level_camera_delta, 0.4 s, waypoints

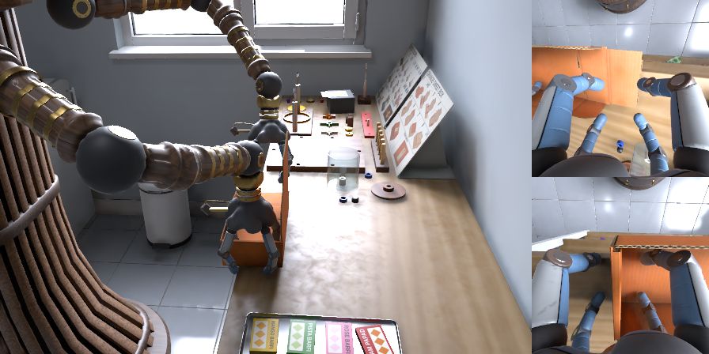R -56 777 1066, 1 100 -2, 76 0 64, 100, tips 0 -59 179, 59 1 179, 0 61 180, -59 0 179. L -8 725 1425, -1 95 -30, -65 22 73, 87, tips 0 54 178, 52 0 178, 0 -53 177, -52 0 178. Base. Camera 799, -1 45 89, 100 3 0

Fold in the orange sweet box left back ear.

R497509497497500502489t500500500i500502501m500489499r500500500 L544530463487500500505t500502501i503500501m500497501r497500501 B500500500
